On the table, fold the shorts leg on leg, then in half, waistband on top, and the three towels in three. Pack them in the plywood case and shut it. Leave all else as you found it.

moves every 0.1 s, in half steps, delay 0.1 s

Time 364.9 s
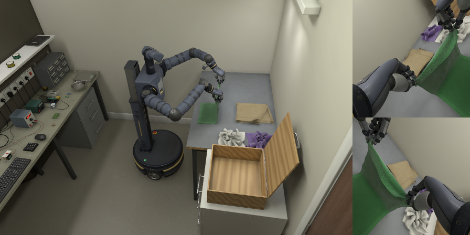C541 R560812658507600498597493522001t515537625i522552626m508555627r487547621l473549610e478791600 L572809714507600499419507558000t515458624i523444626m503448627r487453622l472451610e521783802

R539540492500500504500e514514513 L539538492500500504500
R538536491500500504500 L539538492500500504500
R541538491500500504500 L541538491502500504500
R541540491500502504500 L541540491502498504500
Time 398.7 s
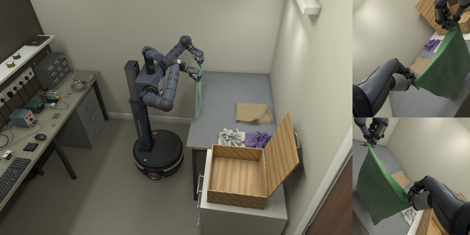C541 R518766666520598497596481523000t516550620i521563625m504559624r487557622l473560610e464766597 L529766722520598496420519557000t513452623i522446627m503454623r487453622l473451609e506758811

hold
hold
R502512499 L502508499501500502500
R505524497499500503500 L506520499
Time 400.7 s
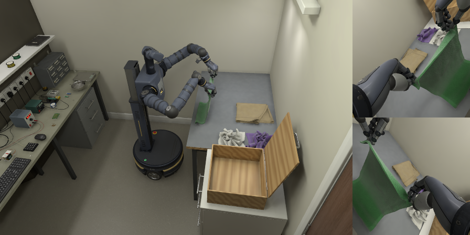C541 R545798660501600500598499522000t516550620i521563625m504559624r487557622l473560610e473782597 L556796716500600500419500558000t513453623i522446627m503454623r487453622l473451609e517774805

R539538492502500508500 L539538492502498508500
R539536492500500509500 L537536493502500508500
R531528494501500506500 L531530494501500506500t507467480
R520522496500500504500 L522520495500500504500
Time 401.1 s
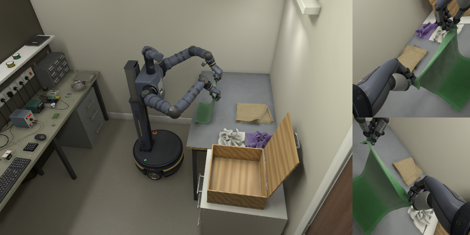C541 R553807658494600501597506522000t516550620i521563625m504559624r487557622l473560610e478785600 L564805715494600502418494557000t513453623i522446627m503454623r487453622l473451609e520778800

R510510497 L510510497
R502502499
hold
L498500501500500500500
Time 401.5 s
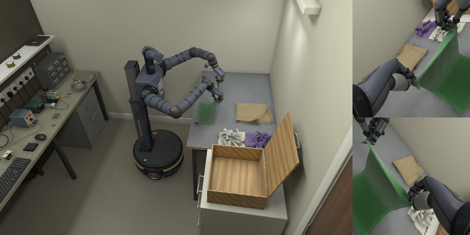C541 R556810658492600502597508523000t516550620i520563625m504559624r487557622l473560610e479787602 L567808714491600502419492557000t513453623i522446627m503454623r487453622l473451609e521780799

hold
hold
hold
R508506498 L508506498
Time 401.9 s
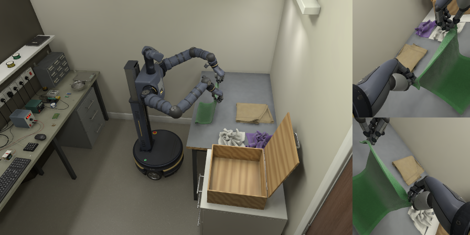C541 R556810658492600501597508523000t516550620i520563625m504559624r487557622l473560610e479787602 L567808714491600502419492557000t513453623i522446627m503454623r487453622l473451609e521780799

R519516497 L519516497
R529530495 L529530495499500498500
R537538493501500497500 L537538493
R540540494 L539540492501500497500e508514485
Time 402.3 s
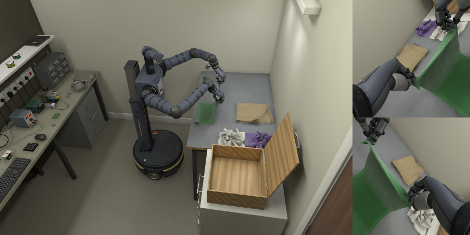C541 R560813657492600501597508522000t516550620i520563625m504559624r487557622l473560610e481788603 L571811713492600501418492557000t513453623i522446627m503454623r487453622l473451609e522782798

R539540492 L539540492e506512485
R538540491498502496500 L539538492498500496500
R537540493 L539540492498500496500
R537540493500500496500 L537542493
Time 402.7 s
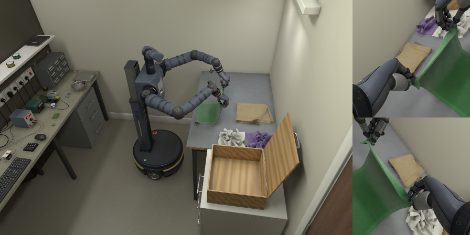C541 R568822655494600502597506522000t516550620i520563625m504559624r487557622l473560610e484793605 L580820712493600501418494558000t513453623i522446627m503454623r487453622l473451609e524785794

R537542493 L537542493500500496500
R536542492500500496500e512514514 L536542492
R536542492499500494500 L537540493499500494500
R536540492497500495500 L535540493
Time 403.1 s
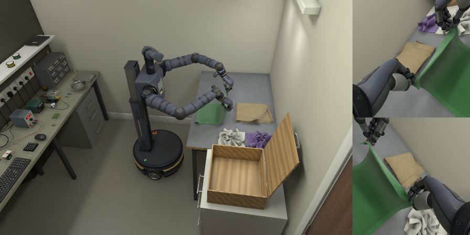C541 R577831654496600501597504522000t516550620i521563625m504559624r487557622l473560610e487797608 L588829710495600501418496558000t513453623i522446627m503454623r487453622l473451609e525790790

R535540493498500496500 L533540494499500494500
R529534495500500496500 L528534494
R520524496500500496500 L520526496
R508512498 L511512499499500498500
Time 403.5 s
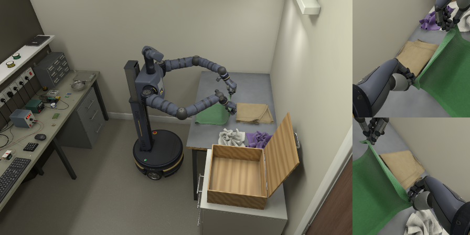C541 R585840652499600500597501522000t516550620i521563625m504559624r487557622l473560610e490801613 L596838708499600501418499558000t513453623i522446627m503454623r487453622l473451609e527796785

hold
L498498501
hold
hold
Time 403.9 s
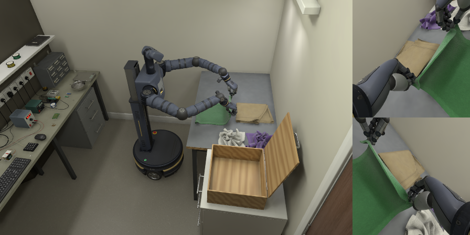C541 R585841652500600500597500522000t516550620i521563625m504559624r487557622l473560610e490802613 L597839708500600500418500558000t513453623i522446627m503454623r487453622l473451609e527796785

R498502501 L496502500501500502500
R492506502500500504500 L489508501502500504500
R484514504501500506500 L483516502501500506500
R480520504502500508500 L478522505500500509500
R477524503501500511500 L476524506501500511500
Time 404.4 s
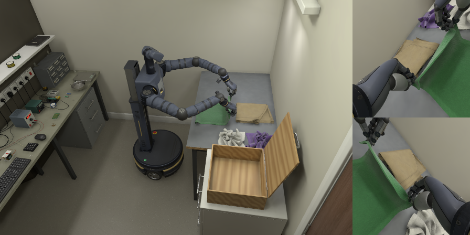C541 R584843653498600501597502522000t516550620i521563625m504559624r487557622l473560610e489802612 L595841709497600501418497558000t513453623i522446627m503454623r487453622l473451609e527797785

R477524503501500511500 L474524507503500510500
R478524505503500510500 L473526505503500510500
R477524503503500510500 L475526504501500511500e499502507
R477524503501500511500e498502496 L475526504501500511500
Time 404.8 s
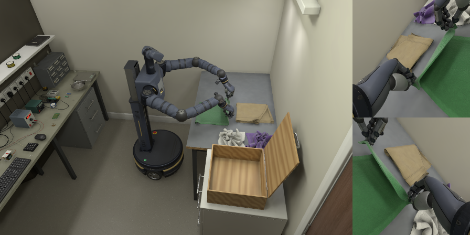C541 R579848654490600502597509523000t516550620i520563625m504559624r487557622l473560610e488804611 L589846710490599502419490557000t513453623i522446627m503454623r487453622l473451609e526799788

R478524505502500512500 L476526506503500510500
R479522507504500511500 L476526506504500511500
R478526505501500511500 L476528506502500512500
R479526503501500511500 L475526504501500511500
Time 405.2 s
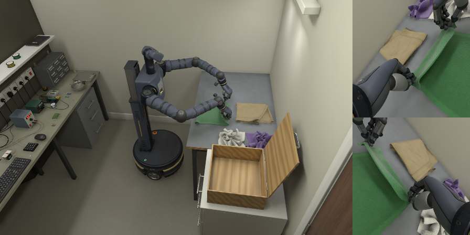C541 R573854655481598504596517523000t516549620i520563625m504559624r487557622l473560610e487806610 L583853711481598504420482557000t513453623i522446627m503454623r487453622l473451609e526800789

R477524503501500511500 L475526504501500511500
R476522506503500510500 L473526505503500510500
R476520506503500510500 L473524505503500510500
R473518505501500511500 L472520506501500511500
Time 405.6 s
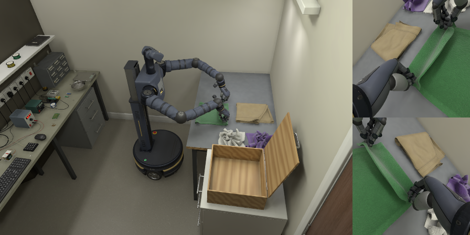C541 R568859656474596506594524523000t516549620i520563625m504559624r487557622l473560610e487808610 L577859712473596506421475557000t513453623i522446627m503454623r487453622l473451609e525803790

R471516505501500511500 L469518506501500511500
R475514504502500508500 L473514505502500508500
R480510504501500506500 L480512504501500506500
R488506502 L488506502
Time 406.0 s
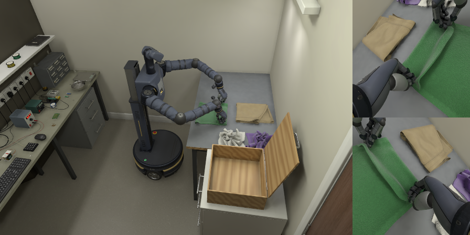C541 R562862657468594507593530523000t516549620i520563625m504559624r487557622l473560610e485809608 L571862713467594506423470556000t513453623i522447627m503454623r487453622l473451609e525804792

hold
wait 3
Lt507468481l500499500
Rt502513493i500485495m500496499r500502500l500502500 Lt505479488i498518492m501501498r500495500l499495501
Rt500494501i500496499m500503501r500507500l500506500 Lt502503499i499501498m501488502r499486501l498488501
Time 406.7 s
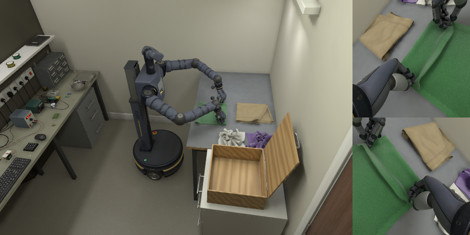C541 R561863657467594507592531523000t516549620i520563625m504559624r487557622l473560610e485810608 L570863714466594506424469556000t513453623i521446627m503454623r487453622l473451609e525805793

Rt499479504i500503500m500507501r500509500l501507500 Lt503520502i501488500m501481502r499483500l499482501
Rt498477504i500505500m500508501r500508500l500507500 Lt502522503i503487500r501490499l500487500
Rt499482503i500506501 Li501489500m501489501r501492499l501494499
Rt500493501 Ll501496499
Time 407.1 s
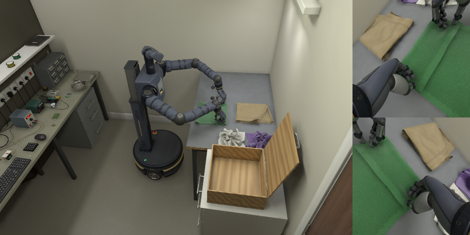C541 R561863657466594507592531523017t515533623i521565625m504565625r487566621l473567610e485810608 L570863714466594506424469556015t515467624i521437626m504437625r487437622l471434610e525805793

Rt500499501
Rt500501500
Rm499501501
Rr501501501 Lm500498500
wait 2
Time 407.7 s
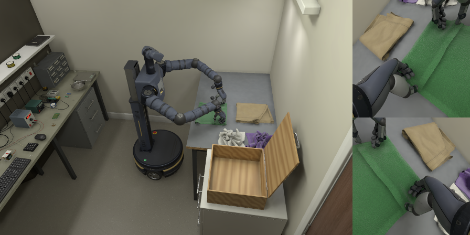C541 R561863657467594507592531523025t515527624i521567625m504567625r488568622l473569610e485810608 L570863714466594506424469556026t515474625i521433626m504433625r487433621l472430609e525805793

Rr500501500
Lm499499501
Rt500498500i500501500m500503500r500503500l500502500 Lt500501500i500499500m499498501r500498500l500499500
R492498502500500496500t500493500i500506500m501509500r500508500l500507500 L492498502500500496500t500506500i500494500m499492501r500493500l500494500
R480492504500500491500t500494500m501510500r499509500 L480494504500500491500m500491500l500494500
R467484506498500488500r499508499 L467484506498500488500m500492500
R456476508497500486500m500504500 L456476508497500486500
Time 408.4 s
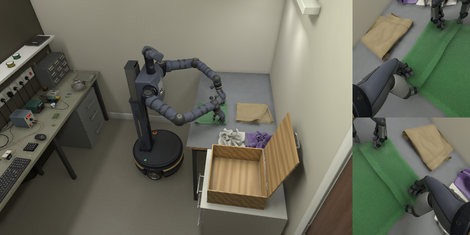C541 R558862658471595506593527523038t515521624i521573625m504576625r487576622l473575610e481810604 L567862714470595506422472556038t515479625i521428626m503425626r487426621l472425609e523804797

R452472508497502486500m500498500r500498500e465484465 L455472509497500486500m501501500
R454468507498502488500m500497500e467482468 L456470508498498488500m501503500
R456466503497502490500m500497500e469482472 L461466508499498489500
R458464502497502490500r500498500 L461464508499498489500m500502500
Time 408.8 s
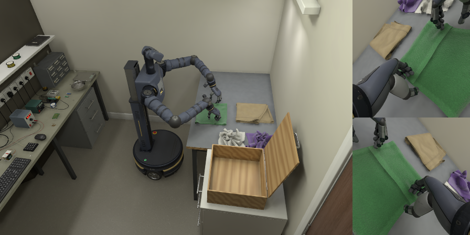C541 R550857659480598504596519522039t515520624i521573625m504575625r487576621l473576610e475807598 L559857716480598504420481556039t515480625i521427626m504424626r487426621l472424609e521802803

R458462502497502490500 L463460507497498490500
R461458503499500489500 L464458506497498490500e493476520
R463454499499500489500 L469454506499498489500e492474515
R464452497497502490500 L472452504500500491500e493474513
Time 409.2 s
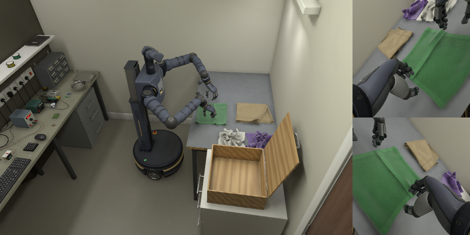C541 R540847659489599503597510520038t515520624i521573625m504574625r487574621l473576610e467802592 L551847717489599502417489555038t515480625i521427626m504426626r487426621l472424609e519796810

R471458497498502492500 L479458503498500492500
R481466499499502494500 L485468501499498494500
R488480500 L491480500
R496492500
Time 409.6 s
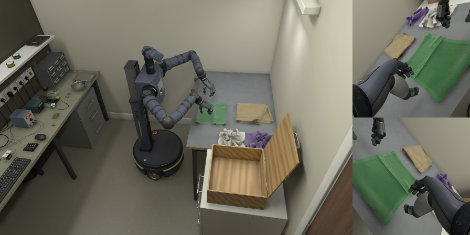C541 R535839659495600501598504518038t515520624i521573625m504574625r487574621l473576610e464800590 L546839718495600501416495554038t515480625i521427626m504426626r487426621l472424609e518793811

hold
hold
R489506501t500501500i500498500m500498500r500498500 L489506501t500498500i500503500m500502500r500501500l500501500
R479514503499500498500t500504500m500499500r500497500l500497500 L479514503499500498500t500496499i500504499r500504500l500503500
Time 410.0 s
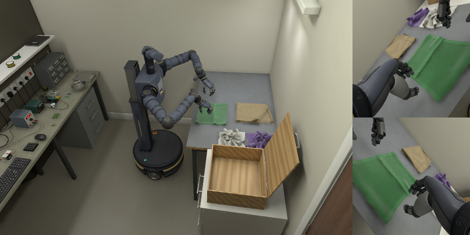C541 R535838659495600501598505518038t515520624i521573625m504574625r487574621l473576610e464800590 L546838717494600501416495554038t515480625i521427626m504426626r487426621l472424609e518793811

R466524505t501515497i500492498m500496499 L467524502500498496500t501488498i500507499m500504499
R460532506500502496500t500503500i500498500m500499500 L461530503t500497499i500503499m500501499
R459538504500504496500t501511497i500493499m500495499 L461536503498498496500t500492498i500504499m500503499
R463538504t500494501i500502501m500499500 L465540503498498496500t499505501i500497500m500500501
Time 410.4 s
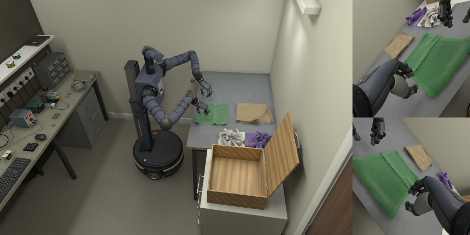C541 R528843659497600501598503518025t515529623i521568624m504571625r487571621l473573610e460802588 L540843718496600501416496554025t516472623i521433625m504430625r487430621l473427609e517795812

R467540506499502498500 L468542504501498497500m500500501
R471544505498502496500 L472542506501496497500i500497501
R475546504 L475544504e499520498
R480546504 L479548503499500498500e498520501
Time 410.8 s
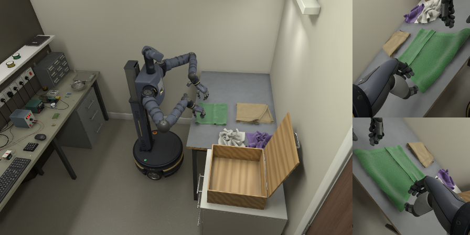C541 R520853660500600500599500516030t515524624i521569625m504570625r487571621l473573610e455807586 L532853719499600500414499552031t515476624i521430625m504430626r487430621l473427609e517801813

R488550502 L487550500
R494550501e496514500 L495550503
R497542499 L498542501
R500528500 L500530500
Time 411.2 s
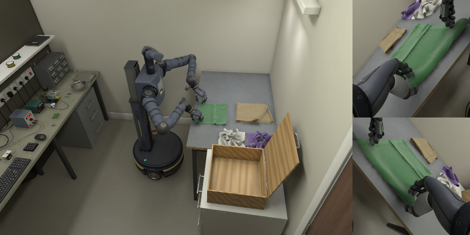C541 R518864661500600500599500516031t515524624i521569625m504570625r487571621l473573610e454811586 L530864719500600500415500552031t515476624i521430625m504430626r487430621l473427609e516807813

R500516500 L500516500
hold
Rm500501501 Li500498500
hold
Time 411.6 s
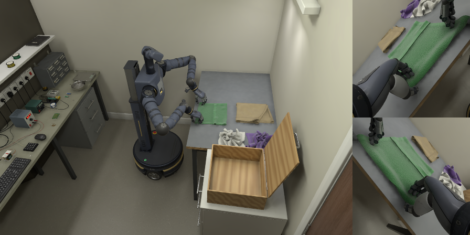C541 R518866661501600500599499516030t515524624i521569625m504569625r487571621l473573610e454812586 L530866719501600499415501552030t515476624i521431625m504431625r487430621l473427609e516808813

Rt500503500i500497500m500497501r500496500l500497500 Lt500496500i500502500m500504500r500504500l500504500
Rt500504500i500496500m500496500r500495500l500496500 Lt500495500l500505500
Ri500495500m500495500r500495500 Li500503501m500505500r500504500l500505500
Rt500503500i500495500m500495500r500495500l500495500 Lt500496500i500503501m500505500r500504500l500505500
Rt500503500i500494500m500495500r500495500l500495500 Lt500496500i500504500m500505500r500504500l500505500
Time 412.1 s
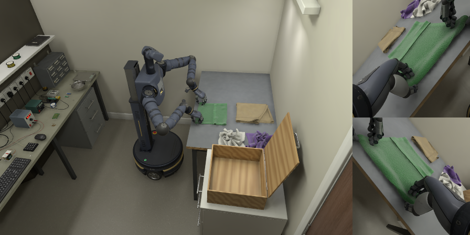C541 R518866661501600500599499516025t515527624i521567626m504567625r487566621l473569610e454812586 L531866719501600499415501552024t515472624i521433625m504433626r487434621l473432609e516808813

Ri500493500m500494500r500495500l500494499 Li500506500m500506500r500504500l500506500
Rt499503500i500493499m500499499r500495500l500494499 Lt500496500m500501499r500504500l500506500
Rt499503500i500491499r500495500l500495500 Lt500496500i500502499m500501499r500504500l500506500
Rt500503500i500496499r500495500l500496500 Lt500496500r500504500l500506500
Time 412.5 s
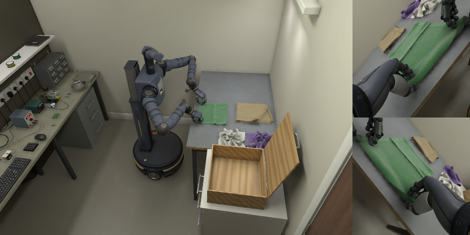C541 R519866661501600500599499516019t515530624i521563626m504566626r487560622l473562609e454812586 L531865719501600499415501552019t515468624i521435626m504435626r487439621l473439609e516808813

Rt500504500r500495500l500496500 Lt500496500r500505500l500506500
Rt500504500r500495500l500495500 Lt500495500i500501500r500505500l500506500
Rt500504500r500495500l500495500 Lt500495500i500501500m500501500r500505500l500506500
Rt500504500r500495500l500495500 Lt500494500r500505500
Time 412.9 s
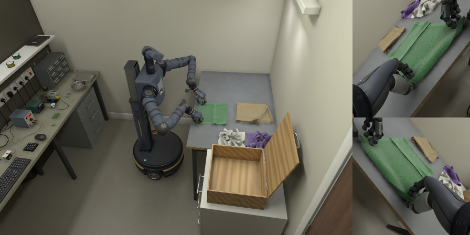C541 R519866661501600500599499516016t515534624i521564626m504566625r487554622l473557609e454812586 L531866719501600499415501552016t515465625i521434625m504433626r487444622l472447610e516808813

Rt500504500m499500500r500495500l500495500 Lt499493500i500501500r500505500
Rt500505500l500495500 Lt499492499r500505500
Rt499505500 Lt499491499r500504500
Rt499505500 Lt500489496i500506499m500504499r500490500l499492500
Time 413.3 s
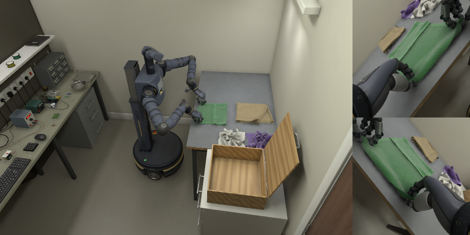C541 R518866661501600500599499516012t516538625i521564627m504567625r487548622l473550609e454812586 L530865719501600499415501552013t516461626i521433626m504433626r487451622l472451610e516808813

Rt499506500 Lt502474488i500514496m500508497l500488500
Rt499506500 Lt503461479i500523492m500514495r501493500l500492500
Rt499506499 Lt504465480i499524491m500514495
Rt501514494i500488497m501496499r500510500l500511500
